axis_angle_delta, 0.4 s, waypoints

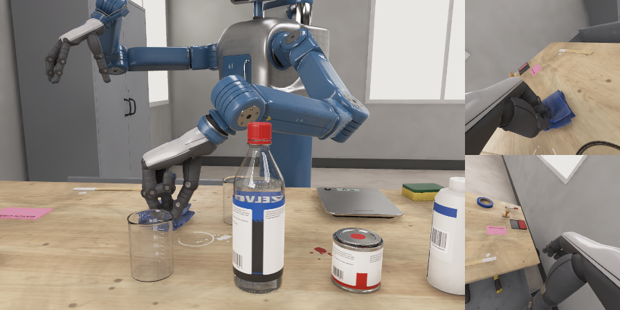R 777 -63 1225, 0 0 -100, 100 0 0, 136, tips 21 -15 175, 30 148 177, 6 149 178, -18 150 173, -40 147 146. L 813 540 936, 7 -8 -99, -63 77 -11, 0, tips 20 -55 177, 32 -70 178, 10 -73 179, -14 -58 83, -31 -58 75. Camera 1197 1218 1199, -62 -76 -18, -77 63 0

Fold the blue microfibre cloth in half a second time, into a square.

right position: 0.0 0.0 0.0; rotation: 0.70 -0.64 -0.33 0.1
left position: 0.7 -0.9 3.3; rotation: 0.76 0.65 -0.01 5.2; thumb: 0.6 -4.2 -2.0; index: -0.5 2.1 -0.9; middle: -0.4 2.1 -1.2; ring: 0.0 -0.3 -0.4; little: 0.0 -0.1 -0.2
